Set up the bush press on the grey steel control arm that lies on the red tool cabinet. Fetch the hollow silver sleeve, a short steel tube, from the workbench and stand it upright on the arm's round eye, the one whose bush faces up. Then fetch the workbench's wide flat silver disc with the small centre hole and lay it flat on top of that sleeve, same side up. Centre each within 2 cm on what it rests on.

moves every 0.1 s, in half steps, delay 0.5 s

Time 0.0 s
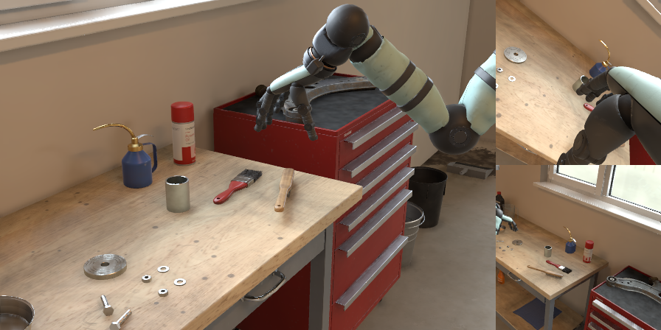C522 R515600549500600500417500555096t515488623i526605624m505606625r484606622l460602603e597600547

hold
Rm500498500
Rm500481499r501490501l500498501
Rm500456485r504458494l505476507
Rm500444462r505437467l511447495
Ri500499500m500458456r504448447l512439467
Rm500481468r501476456l507460453
Rr500495478l502488465
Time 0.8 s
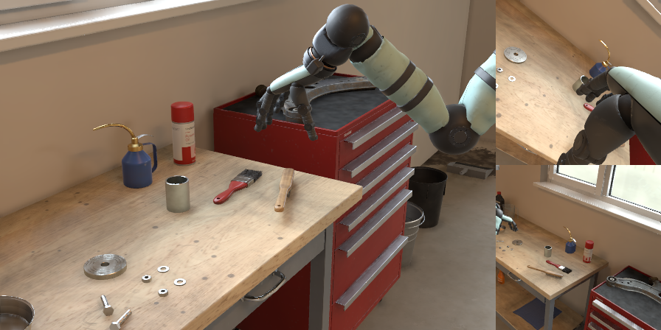C522 R515600549500600500417500555096t515488623i526605624m505605625r484606622l460602603e597600547

Ri500501500m500499493r500499493l499502484
Rm500500495r500500495l500501494
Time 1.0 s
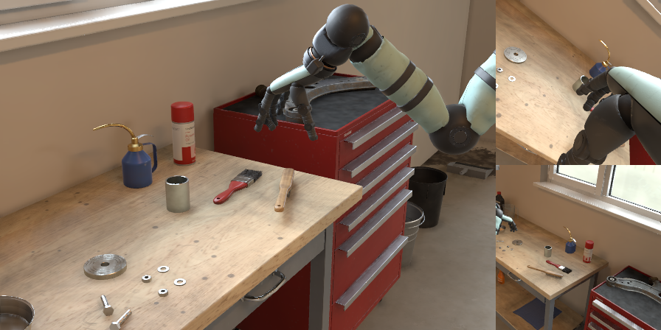C522 R515600549500600500417500555086t515488623i526605624m505574618r486579621l463588609e597600547

Rl500500496 B502503494
B507512479
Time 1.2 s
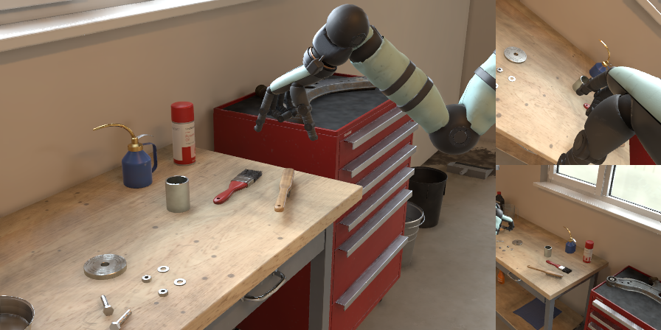C522 R515600549500600500417500555072t515488623i526604625m505546586r489540581l473540587e597600547

B513521462
B516526454
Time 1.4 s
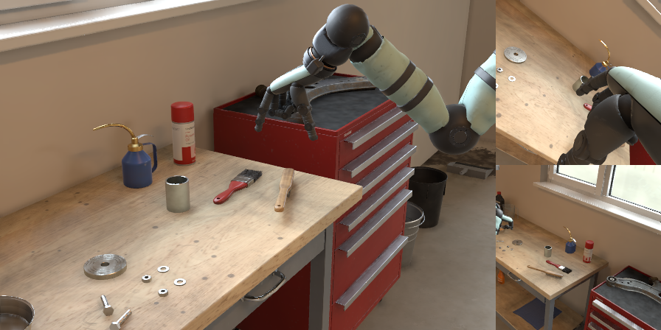C522 R515600549500600500417500555071t515488623i526604625m505544579r489539571l473537564e597600547

B515523458
B510515472
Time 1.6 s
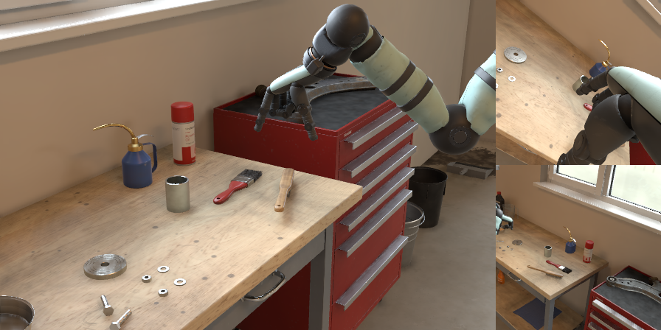C522 R515600549500600500417500556072t515488623i526605624m505544575r489539567l473538561e597600547

hold
hold
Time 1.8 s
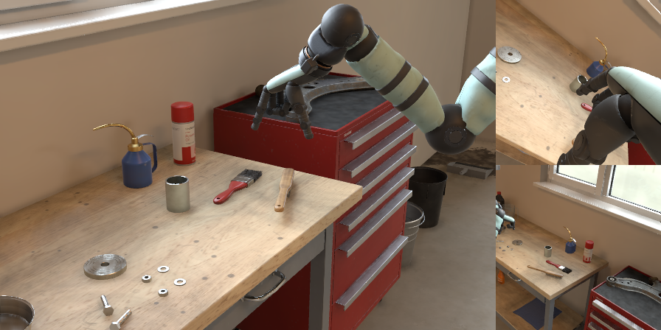C522 R514600552500600500418500558072t515488623i526605625m505544574r489540566l473537560e595600548

hold
hold
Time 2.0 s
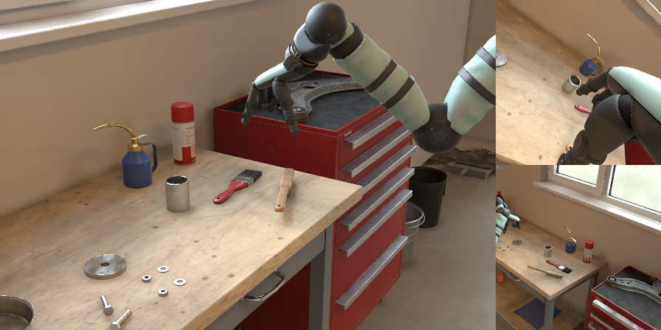C522 R507600560500600500424500565072t515488623i526605625m505544574r489540566l473537559e589600549

hold
R489502502501494498500
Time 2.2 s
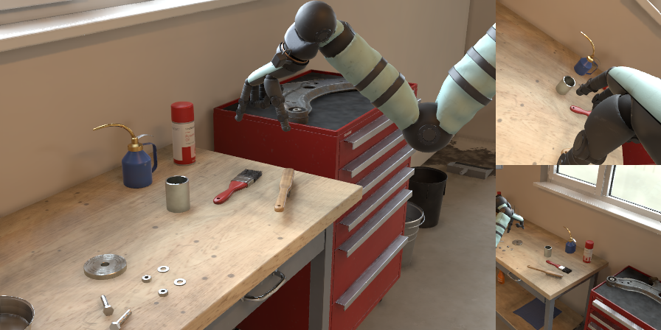C522 R504600564500600500426500567072t515488623i526605625m505544574r489540566l473537559e585600550

R477506506501486496500
R463506509501476496500
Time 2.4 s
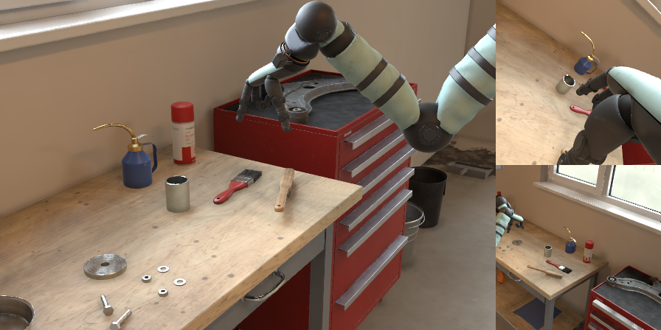C522 R505600564500600500426500567072t515488623i526605625m505544574r489540566l473537559e585600550

R453510512502470494500
R447508518502466494500
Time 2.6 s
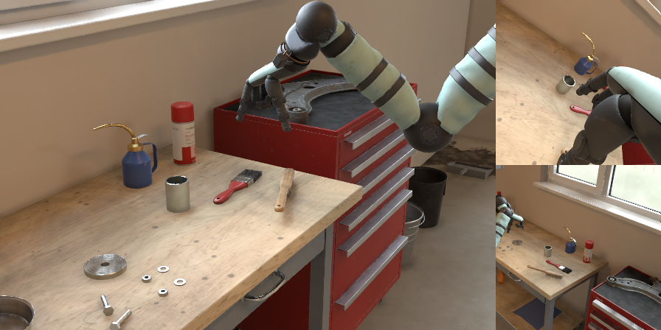C522 R505600564500600500426500567072t515488623i526605625m505544574r489540566l473537559e585600550

R445508521503464495500
R445508526506464499500
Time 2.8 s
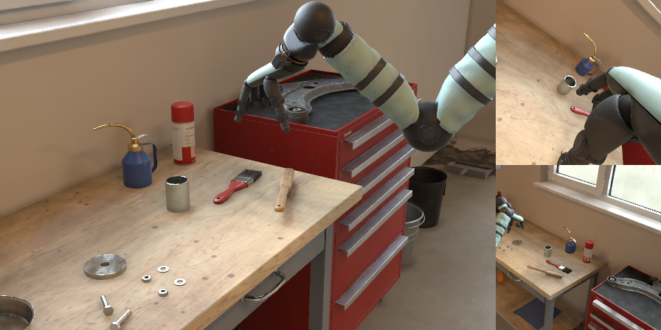C522 R503600564501600500423501564072t515488623i526605625m505544574r489540566l473537559e585600550

R443506527506464502500
R445506533506464502500
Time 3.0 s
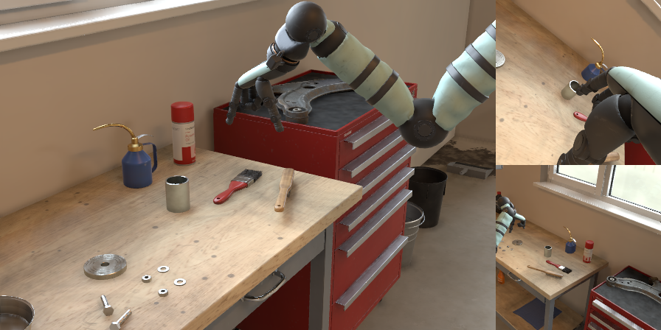C522 R499601565503600501417502556072t515488623i526605625m505544574r489540566l473537559e583598552

R444506537508464503500
R445504543511466505500
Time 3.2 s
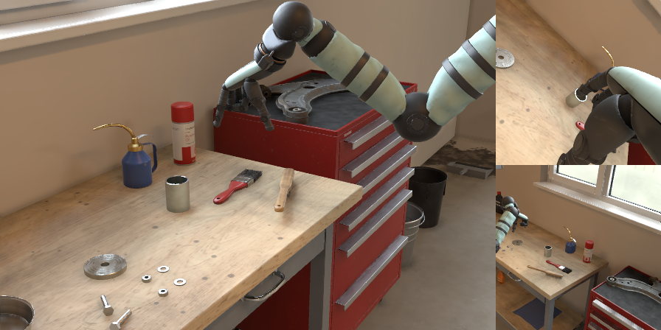C522 R493602567506600502411504545072t515488623i526605625m505544574r489540566l473537559e580596553

R445500547513466509500
R446500553515468510500
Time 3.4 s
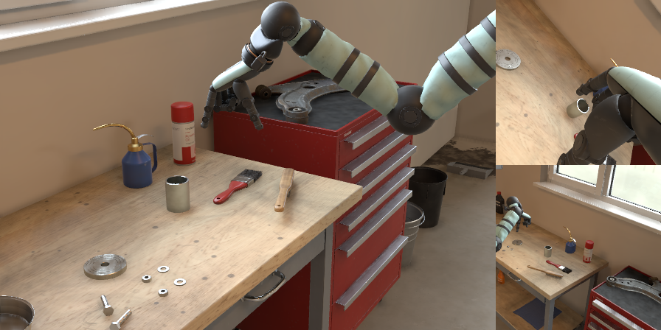C522 R487603570506600506405504532072t515488623i526605625m505544574r489540566l473537559e578593556

R450500558518468509500
R451498563521470512500
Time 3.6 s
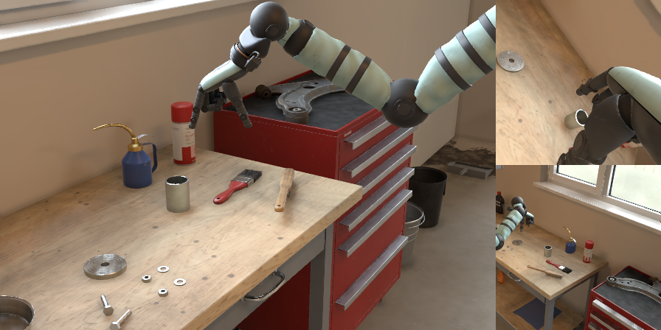C522 R480604574505599509402504519072t515488623i526605625m505544574r489540566l473537559e575590558

R452498564523472513500
R459498566524476511500
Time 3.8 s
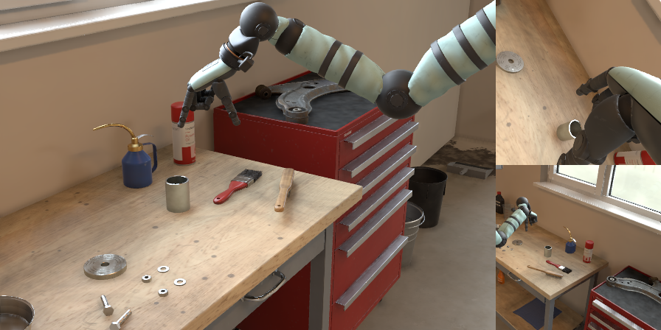C522 R474604579502599514400502506072t515488623i526605625m505544574r489540566l473537559e572586561

R466496566522480510500
R476498551518484509500
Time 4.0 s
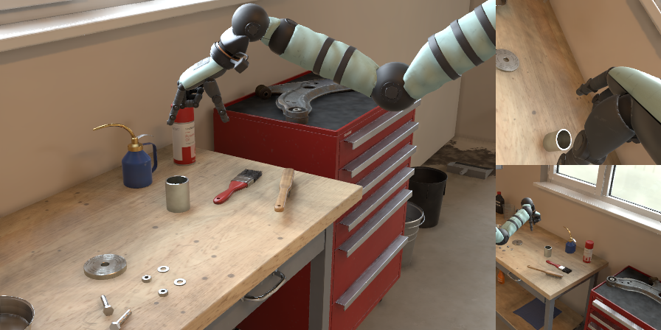C522 R468604585497598519400498493072t515488623i526605625m505544574r489540566l473537559e570583564

R484498535514490507500
R492500516
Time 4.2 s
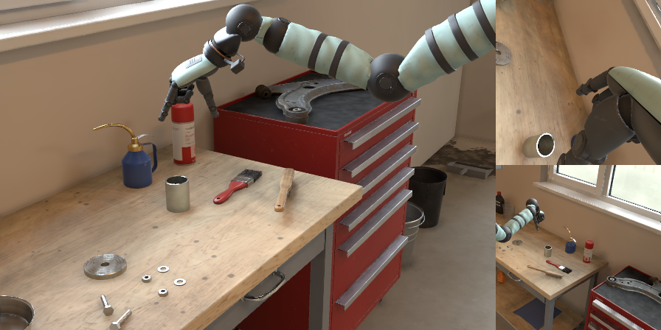C522 R462604593491596527402496482072t515488623i526605625m505544574r489540566l473537559e568579567

hold
hold
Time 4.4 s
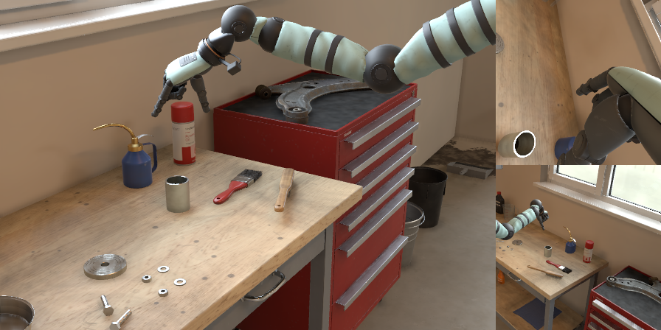C522 R458604600485593534404494473072t515488623i526605625m505544574r489540566l473537559e567575570

hold
hold
